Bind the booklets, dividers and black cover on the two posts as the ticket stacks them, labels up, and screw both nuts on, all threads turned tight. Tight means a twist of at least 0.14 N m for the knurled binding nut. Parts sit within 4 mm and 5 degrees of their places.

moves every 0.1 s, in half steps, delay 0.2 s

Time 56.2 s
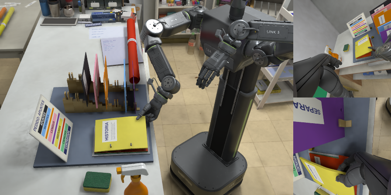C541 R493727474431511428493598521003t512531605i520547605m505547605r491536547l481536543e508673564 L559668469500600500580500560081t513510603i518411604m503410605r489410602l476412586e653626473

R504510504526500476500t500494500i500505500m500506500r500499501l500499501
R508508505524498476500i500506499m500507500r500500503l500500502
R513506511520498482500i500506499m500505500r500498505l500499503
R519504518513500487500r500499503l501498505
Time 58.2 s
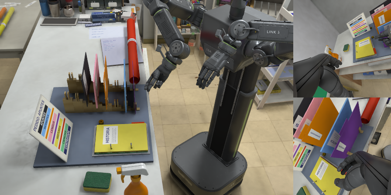C541 R504695494455540420462573557015t512525604i520553606m505553606r492533555l482533549e513633581 L559668469500600500580500560081t513510603i518411604m503410605r489410602l476412586e653626473

R469452588524464530500e504456601
R467464590522464530500e487480605
R467478590522464530500e481496605
R467488590522464530500
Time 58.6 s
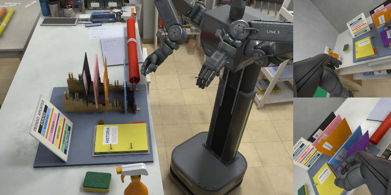C541 R500685507465543417439557555015t512525604i520553606m505553606r492533555l482533549e514625597 L559668469500600500580500560081t513510603i518411604m503410605r489410602l476412586e653626473

R467498588524464530500
R469502588524464530500e479526609
R469504588524464530500e477544614
R471506586524462530500e474562622
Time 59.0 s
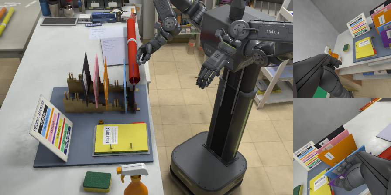C541 R495684521474549416421539547015t512525604i520553606m505553606r492533555l482533549e511626615 L559668469500600500580500560081t513510603i518411604m503410605r489410602l476412586e653626473

R471508584522462530500e476580624
R471512580522464530500e478594621
R474520570522464530500e483604609
R479526558522464530500e490606594
